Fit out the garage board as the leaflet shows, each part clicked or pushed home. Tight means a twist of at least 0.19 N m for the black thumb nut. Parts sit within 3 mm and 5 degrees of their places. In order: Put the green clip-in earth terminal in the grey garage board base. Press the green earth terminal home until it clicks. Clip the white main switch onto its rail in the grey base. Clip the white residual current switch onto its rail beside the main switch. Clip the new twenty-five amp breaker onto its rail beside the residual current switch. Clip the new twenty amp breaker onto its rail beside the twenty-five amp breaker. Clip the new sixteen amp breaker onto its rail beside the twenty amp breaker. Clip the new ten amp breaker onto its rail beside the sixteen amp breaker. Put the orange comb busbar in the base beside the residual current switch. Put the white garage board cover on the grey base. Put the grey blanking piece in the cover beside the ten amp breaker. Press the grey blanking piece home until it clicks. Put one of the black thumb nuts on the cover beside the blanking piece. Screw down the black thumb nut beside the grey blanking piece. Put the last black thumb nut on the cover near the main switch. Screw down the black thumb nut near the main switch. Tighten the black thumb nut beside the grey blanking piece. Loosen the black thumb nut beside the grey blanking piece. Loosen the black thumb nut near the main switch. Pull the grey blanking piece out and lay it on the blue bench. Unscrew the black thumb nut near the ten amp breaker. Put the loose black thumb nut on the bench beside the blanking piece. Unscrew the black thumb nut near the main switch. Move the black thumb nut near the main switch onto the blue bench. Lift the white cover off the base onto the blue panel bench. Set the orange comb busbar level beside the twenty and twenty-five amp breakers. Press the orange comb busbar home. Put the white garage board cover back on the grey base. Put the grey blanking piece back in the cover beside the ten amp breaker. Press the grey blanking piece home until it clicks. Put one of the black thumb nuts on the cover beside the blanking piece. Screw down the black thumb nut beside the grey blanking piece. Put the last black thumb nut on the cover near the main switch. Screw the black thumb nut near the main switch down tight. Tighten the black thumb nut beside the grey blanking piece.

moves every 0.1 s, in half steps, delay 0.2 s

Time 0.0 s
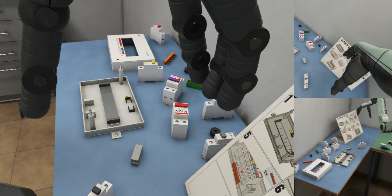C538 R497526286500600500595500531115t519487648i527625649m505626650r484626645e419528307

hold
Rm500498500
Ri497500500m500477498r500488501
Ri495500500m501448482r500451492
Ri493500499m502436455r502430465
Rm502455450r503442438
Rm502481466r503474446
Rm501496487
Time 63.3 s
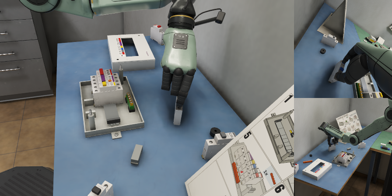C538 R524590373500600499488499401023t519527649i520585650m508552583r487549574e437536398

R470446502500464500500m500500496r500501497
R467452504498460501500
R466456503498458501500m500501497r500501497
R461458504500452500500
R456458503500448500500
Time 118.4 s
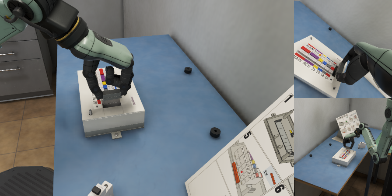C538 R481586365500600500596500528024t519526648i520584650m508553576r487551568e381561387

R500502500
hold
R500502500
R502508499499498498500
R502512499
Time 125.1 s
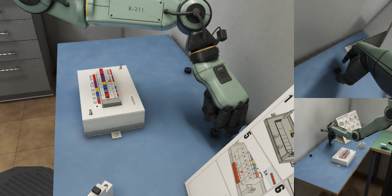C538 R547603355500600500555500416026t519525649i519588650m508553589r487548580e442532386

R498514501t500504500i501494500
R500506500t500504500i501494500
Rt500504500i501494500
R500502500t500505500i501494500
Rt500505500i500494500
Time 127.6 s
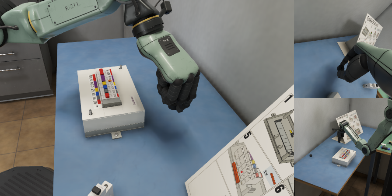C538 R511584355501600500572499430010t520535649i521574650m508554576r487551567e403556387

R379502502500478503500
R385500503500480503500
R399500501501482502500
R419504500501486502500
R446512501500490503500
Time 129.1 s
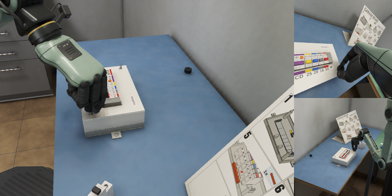C538 R469589355500600500587500450010t520535649i521574650m508554576r487551567e365562394

hold
hold
hold
R500504500
R500508500500502500500
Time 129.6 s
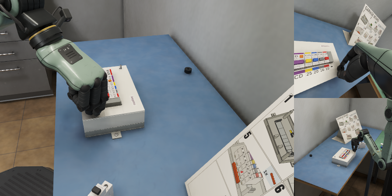C538 R469590355500600500587500450010t520535649i521574650m508554576r487551567e365562395

R500506500500522500500
R500502500500544500500
R500502500500558500500
R500504500500566500500
R500504500500564500500
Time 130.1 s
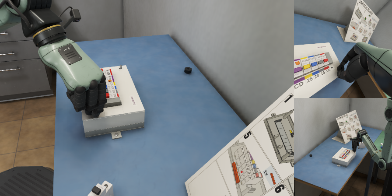C538 R469591355500600500570500428010t519535649i521574650m508554576r487551567e366562394

R500502500500556500500
R500502500498538501500
hold
hold
R500502503t503510498i501490497
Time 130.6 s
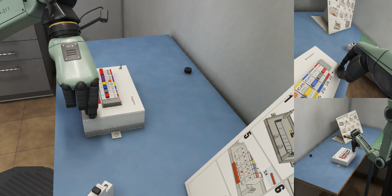C538 R468591355501600499535499406010t518535648i521574650m508554576r487551567e373562392

R498502510t501504499i500496499
R496502517t500499500i500499500
R493502519i501499500
R483504517501500502500t500497500i501497499
R472504513t500497500
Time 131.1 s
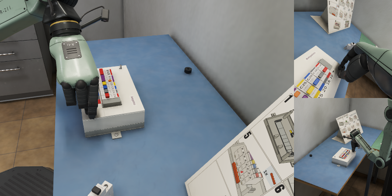C538 R468591357501600499535499406014t518535648i520581652m508554576r487551567e372562393

R471504512t500497500i501493498
R475504513t500494500i500495497m500499503r500499502
R483504517t501492500i500498497m500498508r500499506
R491502521t501495500m500498509r500497508
R502500522m499499508r500498508
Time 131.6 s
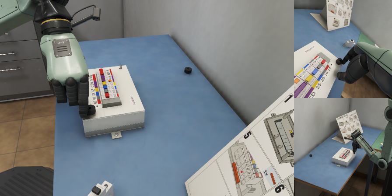C538 R462591360500600500535499406021t518528648i520585650m508553579r487550570e366562393

R510500521i500498500m499500506r500499506
R518500521m500500503
R529500522i501493500m500501502r500500502
R539500519i501491499
R548500517i502489499
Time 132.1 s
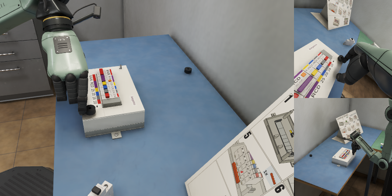C538 R461591363499600499532499405027t519526648i518592650m508552588r487548579e368562393

R556500513i502485499m500500501
R554500512i503478498
R532502507i504469498
R503500495i503476497
R490496482i500498500
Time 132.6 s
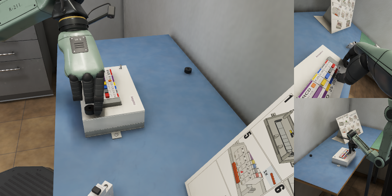C538 R471592365499600500534500406021t519526648i520580649m508552589r487548579e375562393

R488498476i498509501
R486502478i497513502
R475504479i496517503
R463502484i496512501
R460500492i497505500
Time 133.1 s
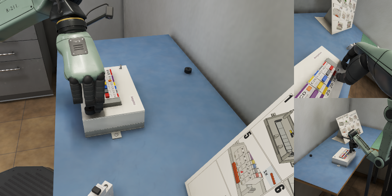C538 R469591360500600500536500407024t519526648i520587650m508552590r487548579e372562393

R469500503i499500500
R482502510i500497500
R492502512i500495500
R494500515i501495500
R497500518i501495499
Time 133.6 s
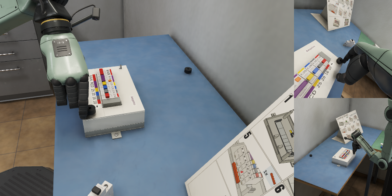C538 R462591360500600500535500406026t519526648i519590650m508552589r487548579e366562393

R507500520i501494499
R518500521i501493499
R528498521i501492499
R538498518i502489499
R548498517i502487499
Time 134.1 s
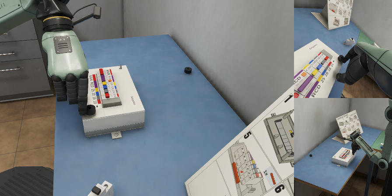C538 R461591364499600499532500405027t519526648i518593650m508552590r487548579e367562393

R557498515i502485499
R560498512i503481498
R548500507i504471497
R514504498i504471496
R491498484i501493498
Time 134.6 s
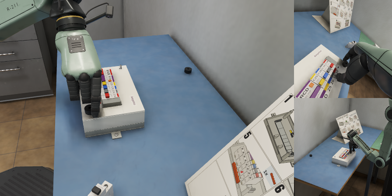C538 R471591364499600500534500406022t519526648i521582649m508552590r487548579e375562393

R484496477i499507502
R484500477i498512503
R479504478i496517503
R465504483i496514502
R458500491i496507500
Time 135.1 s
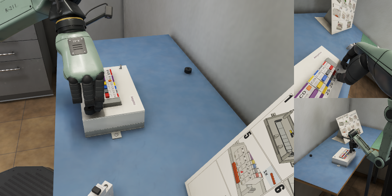C538 R470591360500600500536500407023t519526648i522585650m508552590r487548579e372562393

R466498503i497501500
R479500510i499497499
R492502512i500495499
R497502515i501495499
R500500518
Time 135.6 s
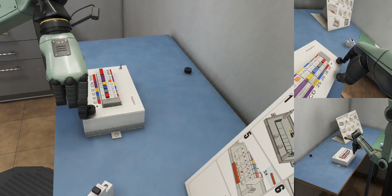C538 R462591360500600500535500406026t519526648i519589650m508552590r487548579e366562393

R505498522i501495500
R518500521i501493500
R528500521i501491500
R539500519i502488499
R548500517i502485499
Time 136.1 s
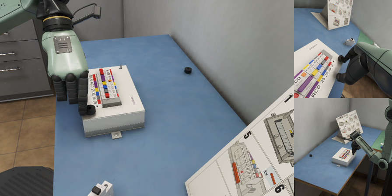C538 R462591363499600499532499405028t519526648i518594651m508552590r487548579e368562393

R554500515i503482498
R552500512i504474498
R528502505i505468497
R502500493i502478496
R492496481i499503500
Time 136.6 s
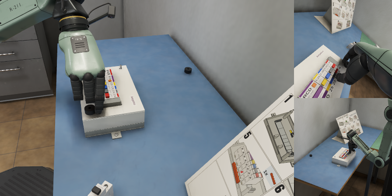C538 R471592365499600500534500406020t519526648i521578649m508552590r487548579e375562393

R489500475i498511502
R486504478i497515503
R479504478i496517503
R478502471i496513501
R490500469i497505500
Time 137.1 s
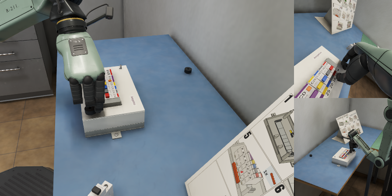C538 R470591360500600500536500407024t519526648i521586650m508552590r487548579e372562393

R503498482i499500500
R509500495i500496500
R506502500500500500500i501495500
hold
Ri500497500
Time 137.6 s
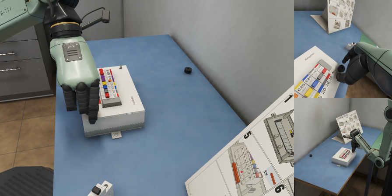C538 R469591356500600500535500406025t519526648i519588650m508552589r487548579e373562392

Rt500504501i500494500
Ri500493500
Rt500504500i501493499
Rt500506500i501493500
Ri501494500
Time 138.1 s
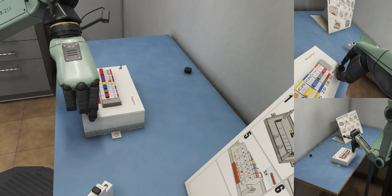C538 R469591356500600500535500406017t519530649i520580650m508552589r487548579e373562392

Rt500505500i500495500
Rt500502500i500498500
Rt500504499i500495499m500500499
Rt501508498i502491498m500500497r500501497
Rt501511497i502489496m500500496r500500496
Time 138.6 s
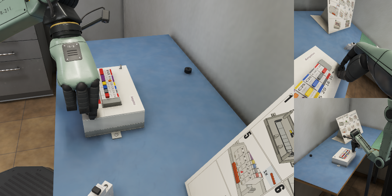C538 R469591356500600500535500406011t519534649i521575651m508552589r487548579e373562392

Rm500500496
Rt501511497i501488496m500500496r500500497
Ri501488497m500500496r500500497
Rm500500496r500500497
Ri502488497m500500496r500501497
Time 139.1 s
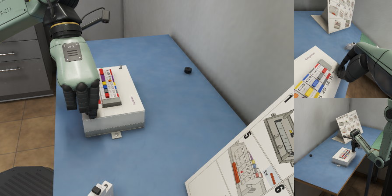C538 R469591356500600500535500406009t519535649i521574650m508553583r487549574e373562392

Rm500500496r500501497
hold
Rm500501497r500501497
hold
hold
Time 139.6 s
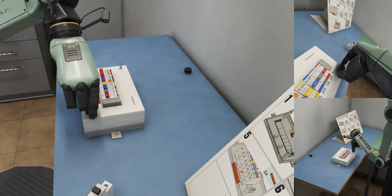C538 R469591356500600500535500406009t519535649i521574650m508553577r487550570e373562392

Rr500502499
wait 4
Rt501505499i501495499m500500501r500500501
Rt500496500i500504500m500500503r500499502
Rt498496500i502504500m500500504r500499503
Rt492498500i507502500r500499503
Rt486503500i512497500m500500503
Rt485508500i514493500r500500502
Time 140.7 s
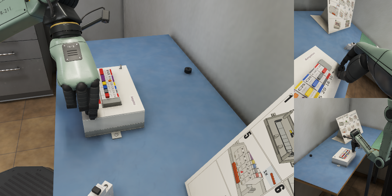C538 R469591356500600500535500406015t518532649i523577650m508554580r487551570e373562392

Rt490509500i510492500m500500502r500500502
Rt499509500i502491499
Rt506510499i495489497m500500501
Rt509511499i493489497m500500501r500500501
Rt510506500i495492498
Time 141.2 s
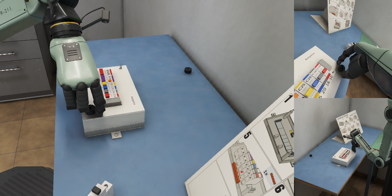C538 R469591356500600500535500406000t503541649i537567650m508554583r487551573e373562392

Ri495493498m500500501
Rt511506499i495493497
Rt512506498i494493496
Rt512507497i493493496r500500501
Rt513508497i493492496
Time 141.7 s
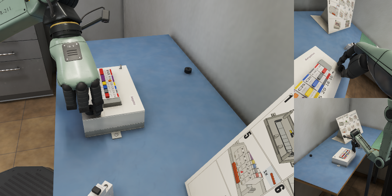C538 R469591356500600500535500406002t507540649i533569651m508554584r487551574e373562392

Rt512509497i493491496
Rt511511497i495490497m500500501
Rt509512497
Rt504499500i499501500
Rt502496500i499504500
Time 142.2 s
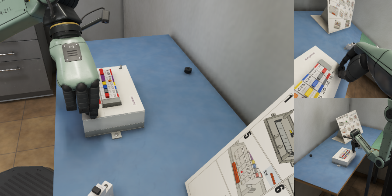C538 R468591356500600500535500406010t518535649i521574651m508553584r487551575e373562392

Rt501496500i499504500
Rt495498500i504503500
Rt488501500i511499500
Rt483506500i515494500
Rt485509499i513491499
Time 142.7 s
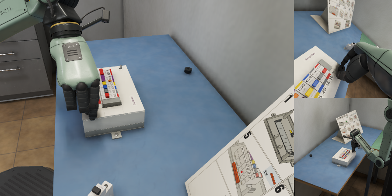C538 R469591356500600500535500406016t517531649i523578651m508554585r487551575e373562392

Rt494510499i506491499
Rt504511499i498490498
Rt510511499i494489497
Rt510506500i494492498
Rt510505500i495493498
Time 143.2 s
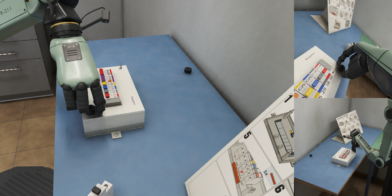C538 R469591356500600500535500406000t504542648i536566650m508554585r487551575e373562392

Rt510505499i494493497
Rt511506499i494493497
Rt512507498i494493496
Rt513508497i494493496
Rt513509497i494492496
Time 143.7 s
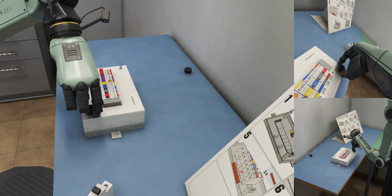C538 R469591356500600500535500406004t508539649i531570651m508554585r487551575e373562392

Rt512510497i494490497
Rt510511497
Rt505500500i497500500
Rt503498500i499503500
Rt502496500i499504500
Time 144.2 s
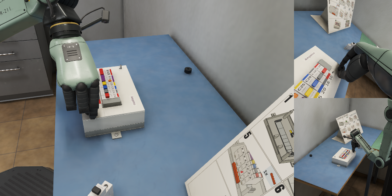C538 R468591356500600500535500406010t519534649i521574651m508554585r487551575e373562392

Rt498497500i502503500
Rt490499500i508500500
Rt484505500i514496500
Rt484509499i515492499
Rt491510499i509492499
